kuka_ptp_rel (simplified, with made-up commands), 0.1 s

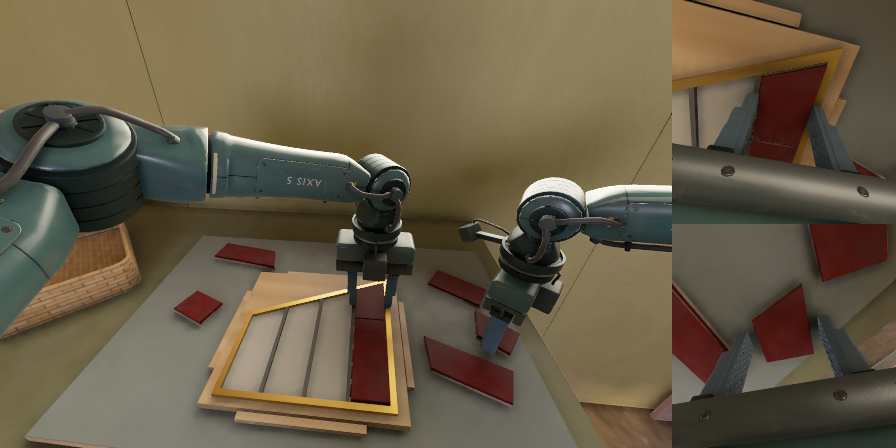R joints 120 55 -123 115 -78 76 7, 410 -252 31, 0 0 -100, 73 -69 0, 63. L joints 109 -1 -111 75 -66 76 -117, 466 -62 41, 0 0 -100, -11 -99 0, 48. Torso joints 267. Base. Camera 119 -1 398, 85 -1 -52, -1 -100 0

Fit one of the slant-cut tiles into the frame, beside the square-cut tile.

R: GRIP(40.8)
L: PTP_REL {A1 -0.02, A2 0.00, A3 0.00, A4 -0.01, A5 -0.01, A6 -0.05, A7 0.01}
L: GRIP(62.7)
